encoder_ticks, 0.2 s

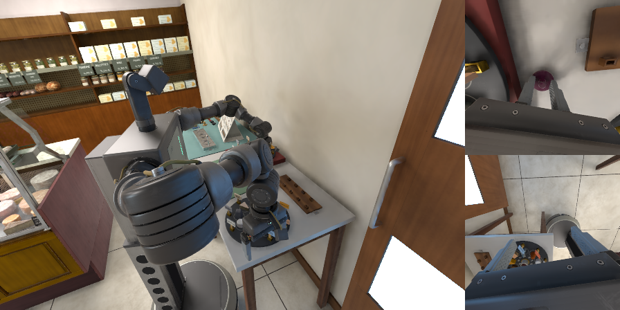R joints 137 51 -130 129 -72 21 -138, 410 -360 1142, 0 0 -100, -88 -47 0, 110. L joints 92 38 -125 84 -57 5 -46, 552 368 885, 0 0 -100, -3 -100 0, 29. Torso joints 818. Base. Camera 338 -749 1667, 2 87 -50, 99 -7 -9
3610,2632,569,3511,1226,2287,481,110,3092,2484,629,2999,1403,2106,1530,29,818,0,0,2048

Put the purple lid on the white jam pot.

3610,2632,569,3511,1226,2287,481,110,3092,2484,629,2998,1403,2106,1529,1,818,0,0,2048
